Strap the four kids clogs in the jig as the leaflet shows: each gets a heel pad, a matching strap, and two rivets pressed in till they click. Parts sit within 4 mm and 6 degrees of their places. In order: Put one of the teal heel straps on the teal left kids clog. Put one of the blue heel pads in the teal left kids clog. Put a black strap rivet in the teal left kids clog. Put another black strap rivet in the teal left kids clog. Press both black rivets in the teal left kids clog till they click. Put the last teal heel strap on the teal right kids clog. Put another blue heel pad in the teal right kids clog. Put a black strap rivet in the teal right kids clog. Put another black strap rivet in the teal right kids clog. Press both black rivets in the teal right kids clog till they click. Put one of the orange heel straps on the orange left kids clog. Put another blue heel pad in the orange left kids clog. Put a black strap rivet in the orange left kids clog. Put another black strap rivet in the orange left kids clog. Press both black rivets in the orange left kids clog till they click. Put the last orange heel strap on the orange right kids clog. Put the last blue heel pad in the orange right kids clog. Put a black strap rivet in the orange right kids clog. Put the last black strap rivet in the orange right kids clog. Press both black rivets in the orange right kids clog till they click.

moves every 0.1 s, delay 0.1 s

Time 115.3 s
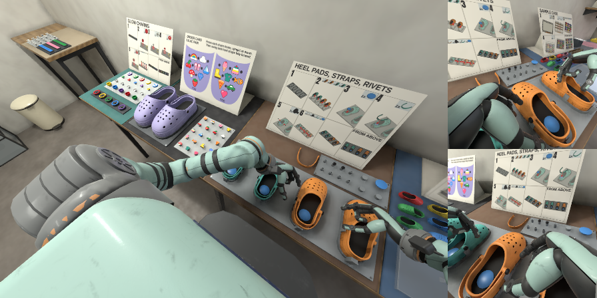C556 R586621273433573515543522587030t512510605i513568606m506537562e627546188 L550622293531568434420481443050t512503605i513417606m506463562e448613307

R540497521500496484500 L512494515510515497500
R541499521500496484500e502491520 L514497516511515497500
R541500521500497483500e502492520 L515498518511514498500
R542500521500497483500e501497520 L515499518510514498500
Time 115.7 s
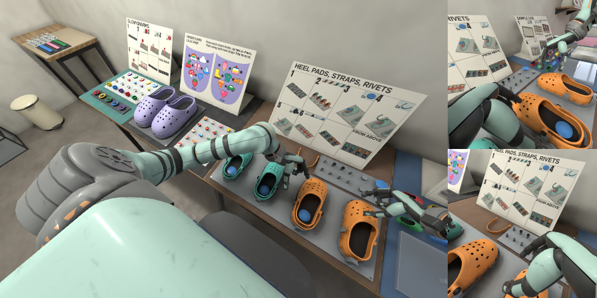C557 R604621282452587511542512590030t512510605i513568606m506537562e627541196 L555620300519577440408492461054t512506605i513416605m506463562e456608315

R542501522499497484500 L515500518511515497500
R541501521499497483500 L515500518511514497500
R540504521500497483500 L515501518511514498500
R539506522500497483500 L515500518511514498500
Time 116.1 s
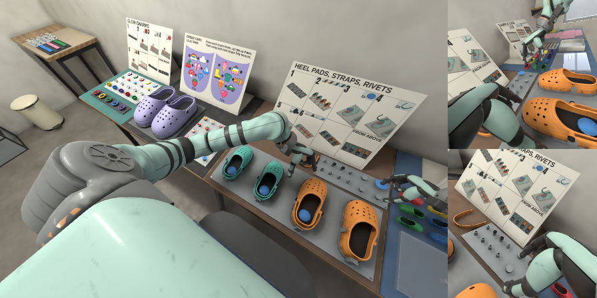C556 R624623292474596508539503592030t512510605i513568606m506537562e627542205 L562621308509586450402500482053t512506605i513416605m506463562e466601320

R535511522500497483500 L515500518511514497500
R525520520500497484500 L514500518511514497500
R515527516500498487500 L514500518511514498500
R506525509501499492500 L514500517511515498500
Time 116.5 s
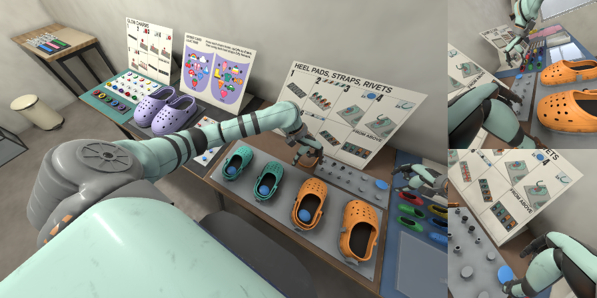C557 R638631301497600506534495594030t512510605i513568606m506537562e626550215 L569622317502593463400504505053t512506605i513416605m506463562e476595323

R501518503501500496500 L514501517511515497500
R499509500 L513504515511514497500
R498503499 L511507514511514497500
L509510513512514498500
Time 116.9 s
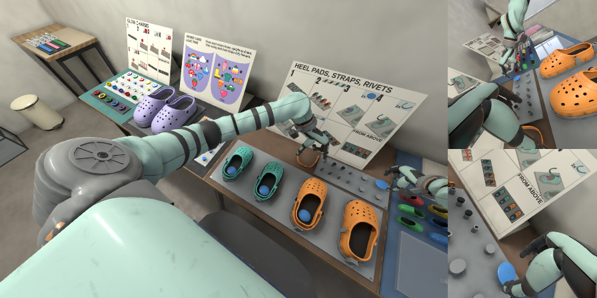C557 R640638303502600507533493594030t512510605i513568606m506537562e625555216 L575625325499598479404505529053t512506605i513416605m506463562e486589322

L508514511512514498500
L506518509511513497500
L504521508509512498500
L502520505507508499500
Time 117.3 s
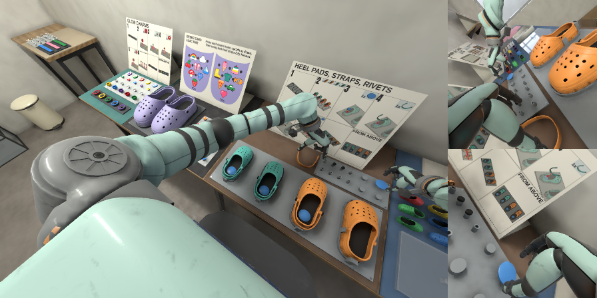C557 R640638303502600507533493594030t512510605i513568606m506537562e625555216 L579633331499600495413502549053t512506605i513416605m506463562e494586319

L500516501504504499500
L499508500
hold
hold
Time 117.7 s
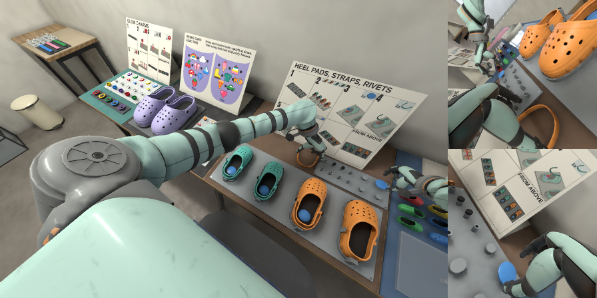C557 R639638303502600507533493594030t512510605i513568606m506537562e625555216 L580639332500600500416500554053t512506605i513416605m506463562e496586318

hold
hold
R499506500 L499507500500501500500
R498513499 L499514500500502499500
R498513499 L499514500
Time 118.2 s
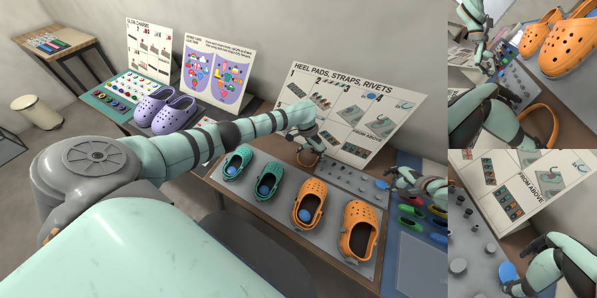C557 R640640303502600507533493594030t512510605i513568606m506537562e625558217 L580642332500600500417500555053t512506605i513416605m506463562e498586316

R499510500 L499511500501501500500
R498505499 L498505499
R498500499
hold
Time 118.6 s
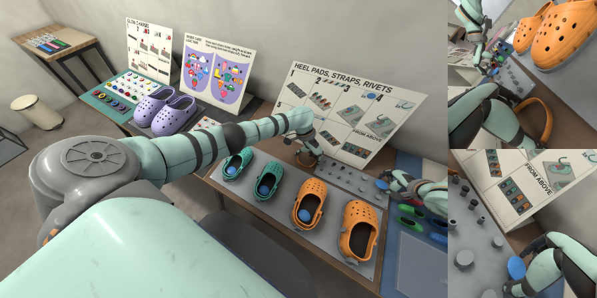C557 R639644303502600507533493594030t512510605i513568606m506537562e624560217 L580646332500600500417500556053t512506605i513416606m506463562e500586315

hold
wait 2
Li500500499
L498498498
Li500500499
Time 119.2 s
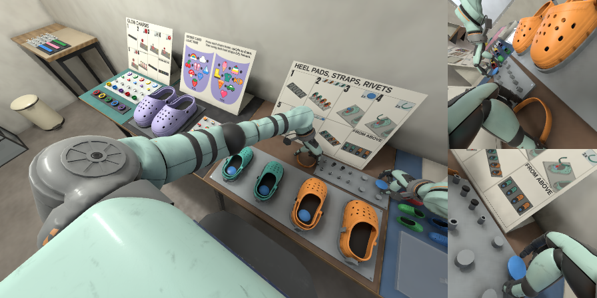C557 R640644303502600507533493594030t512510605i513568606m506537562e624560217 L580646332500600500417500556053t512506605i513416605m506463562e499586315

hold
hold
Rt500503500i500498500 Lt500497500i500506500
Rt500505500i500495500 Lt500495500i500508501
Rt500505500 Li500509501
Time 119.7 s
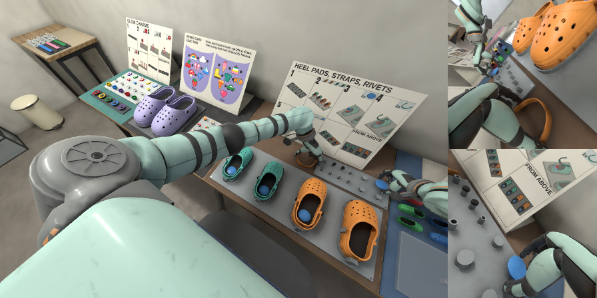C557 R640644303502600507533493594027t513512605i513567606m506537562e624560217 L580646332500600500417500556049t512503605i513420605m506463562e499586315

Rt500505500i500494500 Lt500499500i500503501
Rt500505500i500493500 Lt500496501i500506501m500500499
Ri500493500 Lt500494502i500507501m500500497
Rt500502499i500496499 Lt500494501
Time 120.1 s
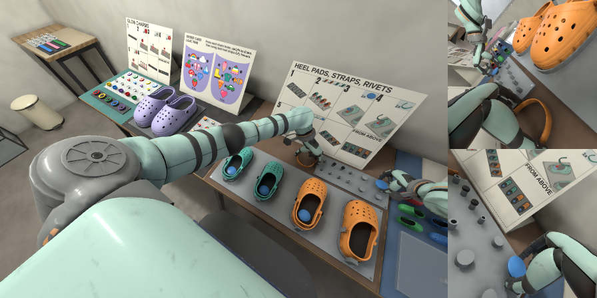C557 R640644303502600507533493594021t513516605i513561606m506537562e624560217 L580646332500600500417500556048t512503605i513422605m506463561e499586315

Rt501505499i501494498m500499498 Lm500500497
R498497500m500500497 L498497500m500500497
R497490499499500500500t501508499i501493499 L497492499
R495481499499501500500t500508499m500500497 L497485498m500500498
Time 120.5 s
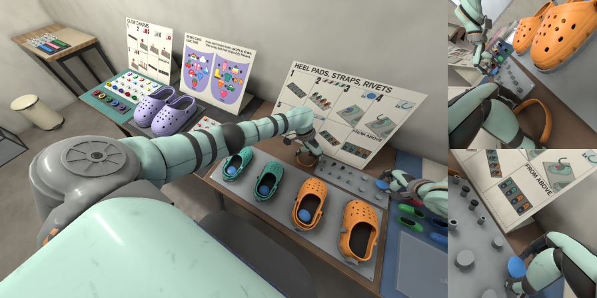C557 R639644303502600507533493594020t513516605i513560605m506537560e624560217 L580645332500600500417500556048t512503605i512422605m506463558e499586315

R491470497497502501500e503477499 L496477495
R486461494495503502500e504469497 L493470492
R478460487494505503500t500506499m500500498e504469491 L491467489
R472465480493506504500e503473486 L491469489
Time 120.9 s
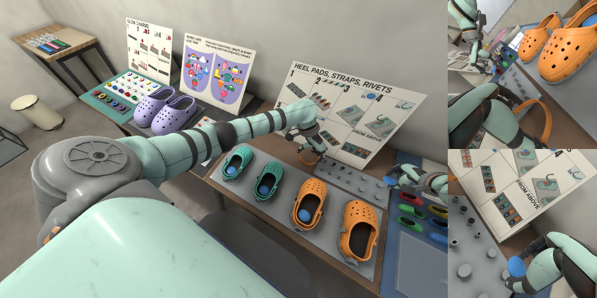C557 R633628300500600501538500593019t512517604i513560606m506537557e626547213 L578633329500600501417500556048t512503605i512423605m506463556e491588320

R469475472492505504500e501476485 L494475491
R467485464492505504500 L496484493
R467492461493505504500 L497491496
R467497460493505504500
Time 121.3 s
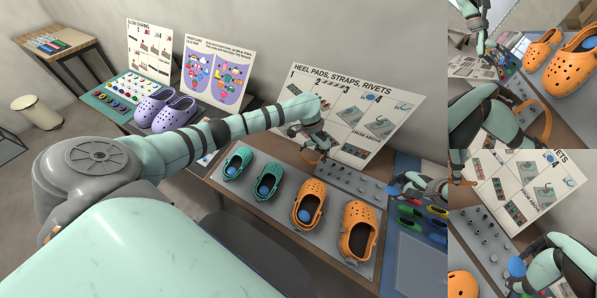C556 R622622287495600492544510589019t512517604i513560606m506537556e627541207 L577627326500600501417500556048t512503605i512423605m506463556e490588322

R467498460492505504500 L499499500499500500500
R467499460492505504500
R467500460493505503500 L498498500
R467503461495505503500 L498498500
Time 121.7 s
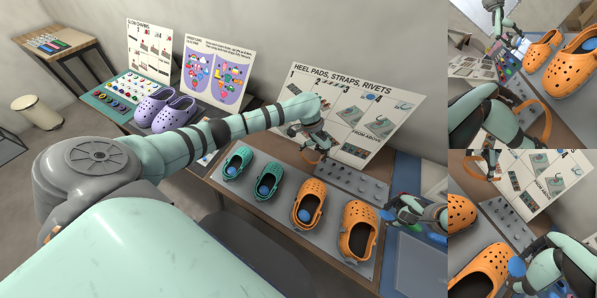C556 R606621267488598482551522583019t512517604i513560606m506537556e627538196 L577626326500600500417500556048t512503605i512423605m506463556e489588322

R468510467498504501500e500505494
R473517476501503498500
R483518488503501498500
R491516496502500499500
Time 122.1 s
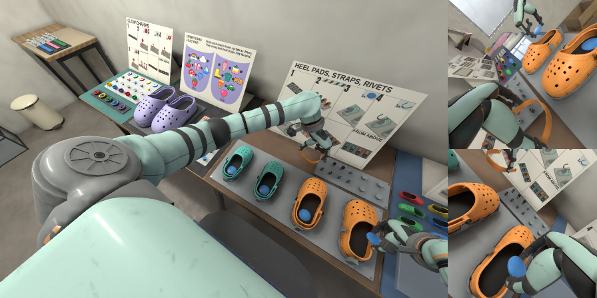C556 R595627257489598484555520581019t512517604i513560606m506537556e627542194 L577626326500600500417500556048t512503605i512423605m506463556e489588322

R496509499
R498502500
hold
hold
R499503499503500498500
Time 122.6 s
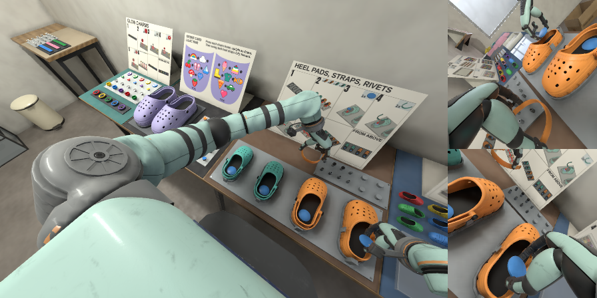C557 R594630257489598484555520581019t512517604i513560606m506537556e627544195 L577626326500600500417500556048t512503605i512423605m506463556e489588322

R498509499506500495500
R498514498508500494500t501506499
R498515498509501494500
R497512498508501495500
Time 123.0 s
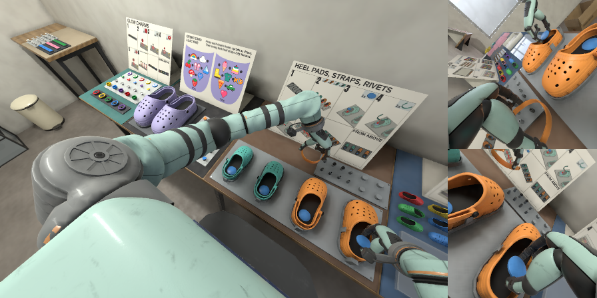C557 R594635257496600493556508583019t512517604i513560606m506537556e627552194 L577626326500600500417500556048t512503605i512423605m506463556e489588322

R497508499506500496500
hold
hold
hold
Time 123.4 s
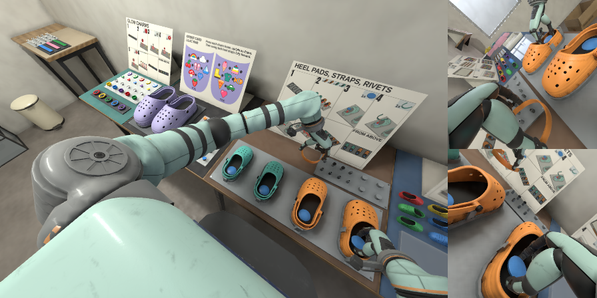C556 R594639257500600500556500583019t513517604i513560606m506537556e627555193 L577626326500600500417500556048t512503605i512423605m506463556e489588322

Rt501504500i500495499
Rt500502500i500498500
Rt500499500i500501500
Rt500499500i500502500
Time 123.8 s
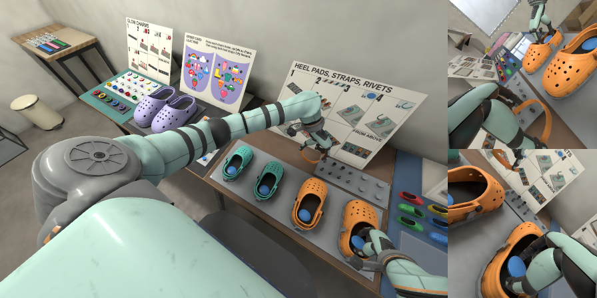C556 R594639257500600500556500583021t513516605i513561606m506537556e627555193 L577626326500600500417500556048t512503605i512423605m506463556e489588322

Rt500498500i500502500
Rt500498500i500502500
Rt500497500i500503500
Rt500498500i500504500m500500502
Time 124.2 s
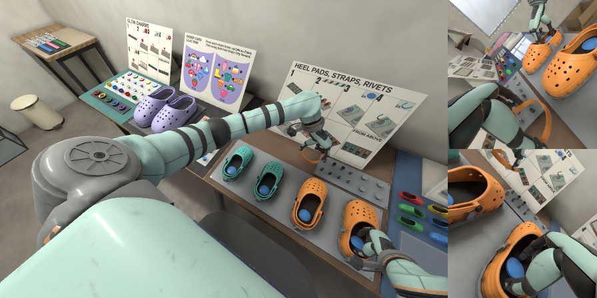C556 R594639257500600500556500583024t513513604i513564606m506537556e627555193 L577626326500600500417500556048t512503605i512423605m506463556e489588322

Rt500499500i500502500m500500504
Rm500500505
R499499500499500500500
R500497500494500504500m500500502
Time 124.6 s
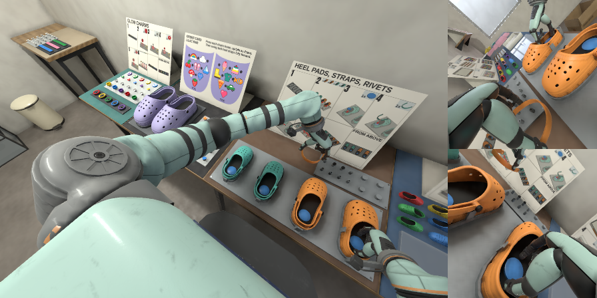C556 R594639257500600500556500583026t513512604i513566606m506537561e627555193 L577626326500600500417500556048t512503605i512423605m506463556e489588322

R500496501488500508500m500500501
R500495501485500510500e502480515
R499495500485500510500e501481517
R498496499487500509500
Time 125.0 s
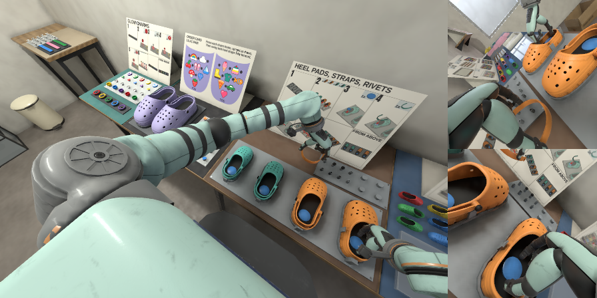C556 R594638256486597480555524580026t513512604i512566606m506537562e628548199 L577626326500600500417500556048t512503605i512423605m506463556e490588322

R497497497488500508500i500499499
R496498495492500506500
R496498495495500503500
R496498496
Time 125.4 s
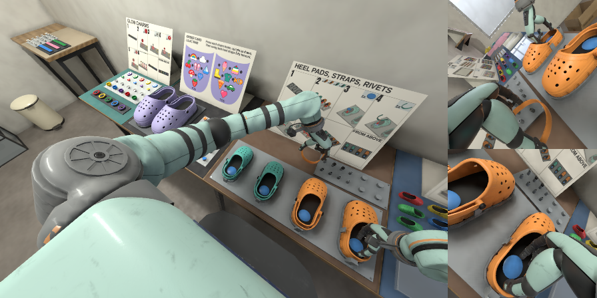C557 R593637255478592468552539576026t513512604i513565605m506537562e627545201 L577626326500600500417500556048t512503605i512423605m506463556e489588322

R497497498
R499489500501500499500i500500501
R500479502503500498500
R500475501506500496500m500500501
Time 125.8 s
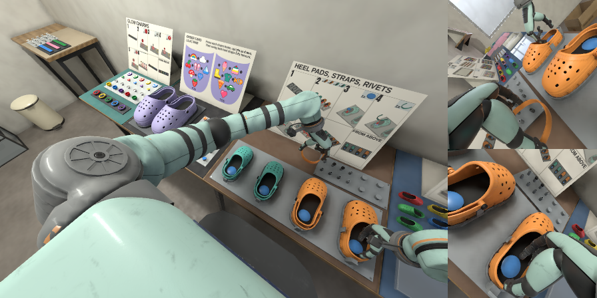C556 R593632254479593469552538577026t513512604i512566605m506537562e627542199 L577626326500600500417500556048t512503605i512423605m506463556e489588322

R498476499507500496500
R498485499504500497500
hold
hold
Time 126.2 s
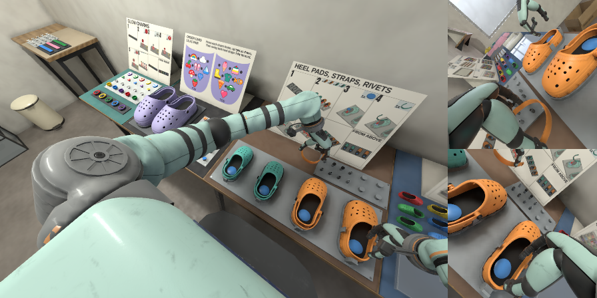C556 R593626255483595475554530579026t513512604i512565606m506537563e627539196 L577626326500600500417500556048t512503605i512423605m506463556e489588322

hold
hold
R502494501501496499500t500505500i500494500 Lt500489501i501509500m500500499
R506490502502493497500 Lt500487501i501511500m500500498
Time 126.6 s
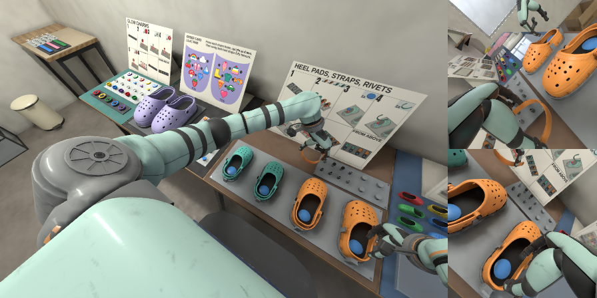C556 R593626255483595475553530579026t513512604i512565606m506537563e627539196 L577626326500600500417500556048t512503605i512423605m506463556e489588322

R510488504503489496500t500505500i500493500
R512486507505486495500t500504500i500495500 Li500512500m500500498
R513486510505485495500t500504500 Lm500499498
R512488511505484495500t500504500
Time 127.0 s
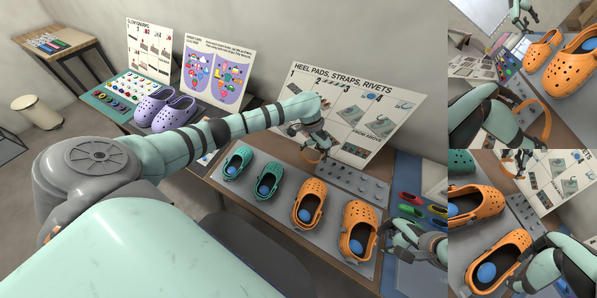C556 R599621257494597478539522589016t513518605i513558606m506537563e626536191 L577626326500600500417500556047t512502605i513423605m506463554e489588322

R509491514505484494500t500501500i500497499
R508493517505484494500t500505499i501493498m500500499
R506496520505483495500t500502500i500500499m499500500
R504498522506484495500i500502500
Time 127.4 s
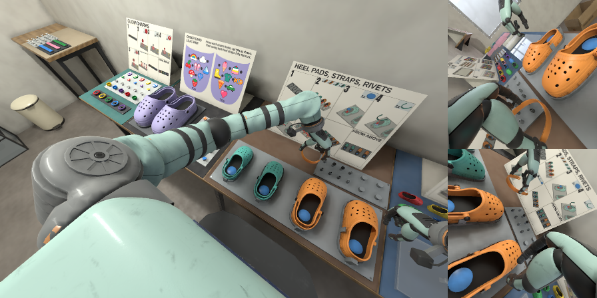C556 R604618266508599487513512598009t513522604i513553604m505537562e626535191 L577626326500600500417500556047t512502605i512423605m506462553e489588322

R503499523506484494500e502503513
R503500523505484494500e502501516
R502500524505484495500
R503500524506484494500 L498497499
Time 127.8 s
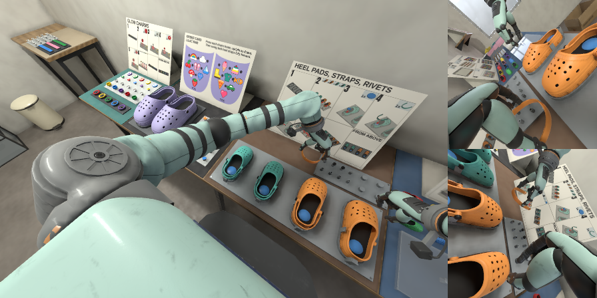C556 R606618276517598497492505600011t513522605i513556605m505537563e626535195 L577626326500600500417500556047t512502605i512423605m506462553e489588322

R503501523506484494500 L494492492
R503500523506484495500 L490487482
R503500523505484494500 L491485469
R503501523505484494500 L495484458
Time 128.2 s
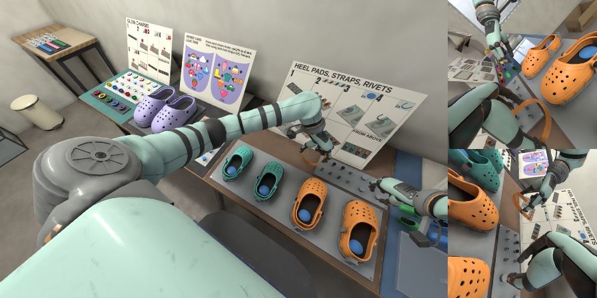C557 R609619288526596512464498593011t513522605i513556605m505537563e627537204 L574622319500600500417500556047t512502605i512423605m506462553e485590323

R503500523506484495500 L501488451
R503500523506484495500 L507491449
R503501523505484494500 L512493448
R504501523505484494500 L513495448e519496490
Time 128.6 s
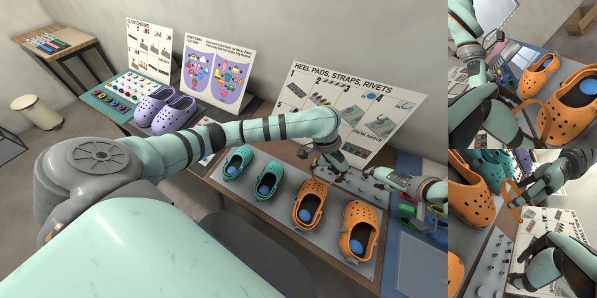C556 R611620299529592526442495581011t513522605i513556605m505537563e626535214 L577618296500600500417500556047t512502605i512423605m506462553e489591319

R503502523505484494500 L512496449
R502504522505484494500 L512496449
R501507520505484494500 L512496449
R500509518505484495500 L513496449500501499500
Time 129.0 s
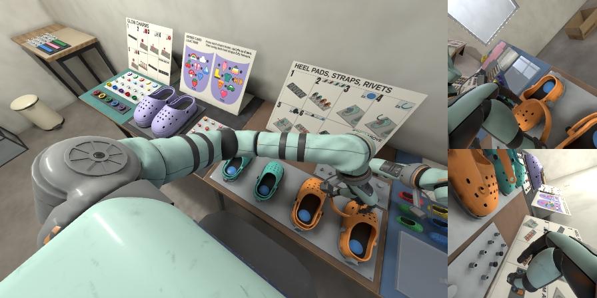C557 R612623310528587541423495563011t513522605i513556605m505537563e622533227 L583617273500600500417500556047t512502605i512423605m506462553e499590312

R498513516505484495500 L514500449e524495478
R497517514506484494500 L513506452e523486484
R497520513505485494500 L510519463e518484492
R497520511504486495500 L507530478e512488495
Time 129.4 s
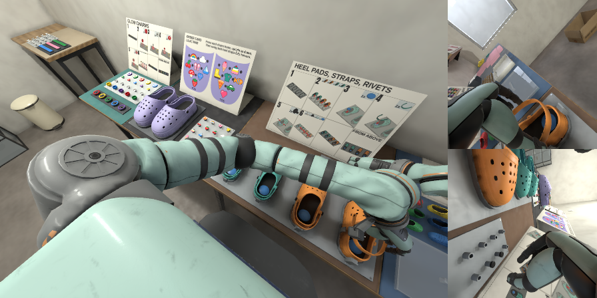C556 R612630317524582552411497545011t513522605i513556605m505537563e620539234 L589620255500600500418500557047t512502605i512423605m506462553e507587306

R497519507503490497500 L503528491e506493498
R498515504502495498500 L500520498e502495501
R498508501 L498510500e501498502
hold
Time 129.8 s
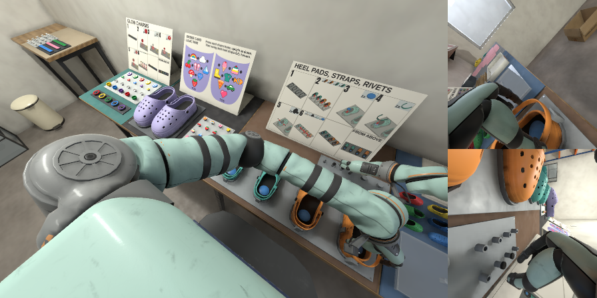C557 R611638319520579558405500532011t513522605i513556605m505537563e617548239 L591631250500600500418500557047t512502605i512423605m506462553e511582304

hold
L499498500
hold
hold
L499499501
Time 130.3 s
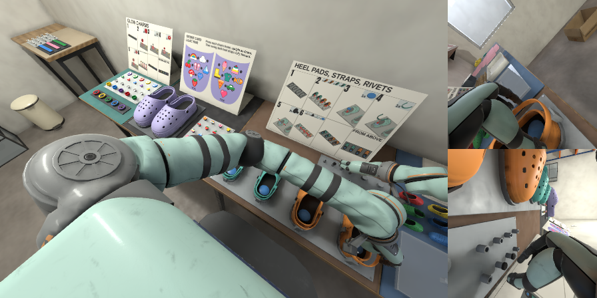C557 R611638320520579558406500533011t513522605i513556605m505537563e617548239 L591631251501600500418500557047t512502605i512423605m506462553e511582304

hold
hold
L499498500
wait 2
R499504500 L499501501501499499500
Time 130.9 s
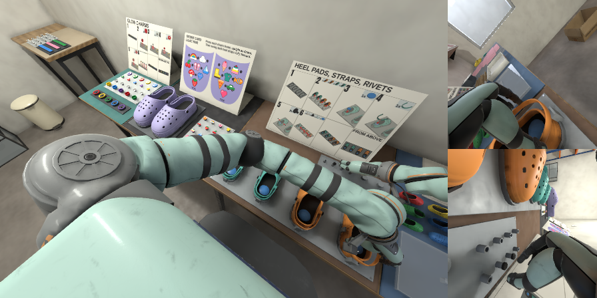C557 R611638319520579558406500533011t513522605i513556605m505537563e617548239 L591631251500600500418500557047t512502605i512423605m506462553e511582304

R499510500 L499503502e501496502
R499511500500500499500 L498504502501500499500e502493503
R499508500 L498503501e502494502
R498504499 L499502499e503495500
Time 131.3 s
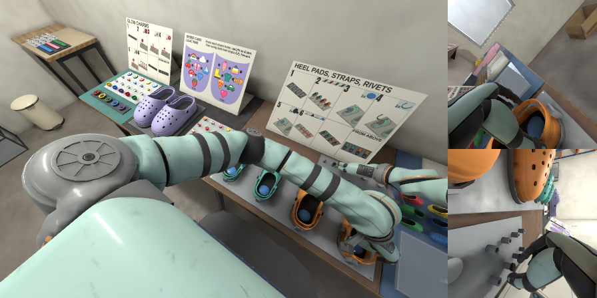C556 R611643320520579558405500533011t513522605i513556605m505537563e616553240 L591633252502600501417501556047t512502605i512423605m506462553e511581305

L500501499e504495499
L499501499e503494500
L498503500e502495501
L498502500e502495501
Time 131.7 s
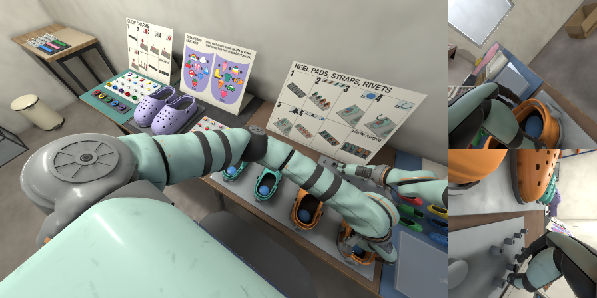C556 R611643320520579558406500533011t513522605i513556605m505537563e616553240 L591635252502600501417501556047t512502605i512423605m506462553e512579306

L498501500e503494501
L498499499e503494501
Le503494501
L498498499
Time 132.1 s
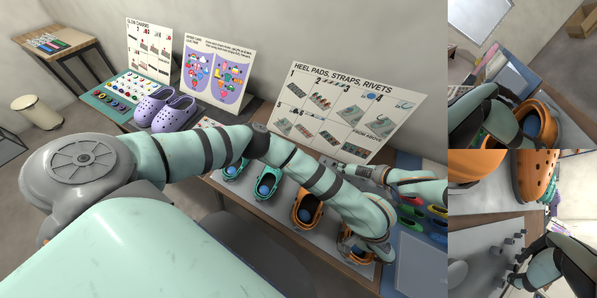C556 R611643320520579558406500533011t513522605i513556605m505537563e616553240 L591636251502600501417501556047t512502605i512423605m506462553e513576306

hold
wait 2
Rt500505500i500497500 Lt500494501i500506501
Lt499500500i500501500
Rt500505500i500497500 Lt500501500i500499500
